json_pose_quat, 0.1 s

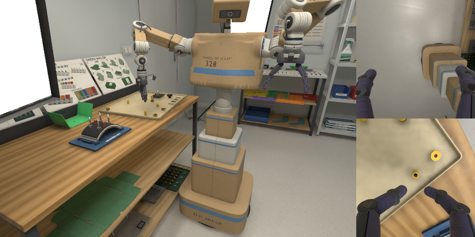R 275 -436 117, -1 0 -100, 64 77 0, 27, tips 0 -22 146, 0 22 146. L 389 332 284, 0 0 -100, 0 -100 0, 126, tips 0 75 146, 0 -74 147. Base. Camera 1291 300 485, -83 -41 -38, -44 90 -2
{"right": {"position": [0.275, -0.436, 0.117], "rotation": [0.004, -0.341, -0.940, 0.001], "gripper": 0.027, "thumb": [0.000, -0.022, 0.146], "index": [0.000, 0.022, 0.146]}, "left": {"position": [0.389, 0.332, 0.284], "rotation": [0.000, 1.000, 0.000, -0.001], "gripper": 0.126, "thumb": [0.000, 0.075, 0.146], "index": [0.000, -0.074, 0.147]}, "base": [0.000, 0.000, 0.000]}

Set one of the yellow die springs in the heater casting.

{"right": {"position": [0.273, -0.435, 0.082], "rotation": [0.001, -0.341, -0.940, 0.000]}, "left": {"position": [0.389, 0.332, 0.285]}}
